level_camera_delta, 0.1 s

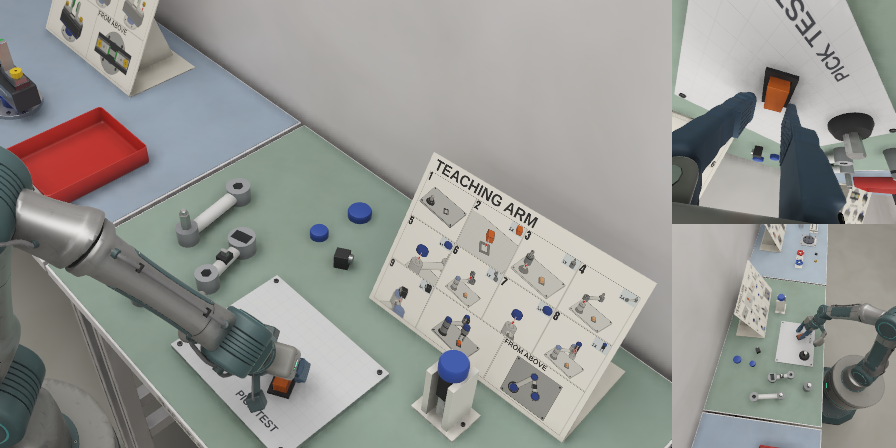R -97 1086 769, 14 87 47, -95 -1 32, 35. Base. Camera 1134, 0 70 71, 100 0 0

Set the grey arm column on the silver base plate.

R490467507499504501500
